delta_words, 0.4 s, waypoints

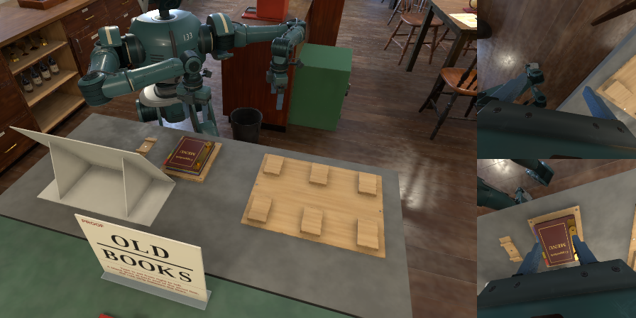R -150 672 975, 0 100 0, 95 0 -31, 60. L 154 680 1115, 0 100 1, 10 1 -100, 110. Base. Camera 820, 0 67 74, 100 -1 0

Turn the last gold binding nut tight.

R left 4 up 7 away 3 tipaway 0 L right 0 B500500500
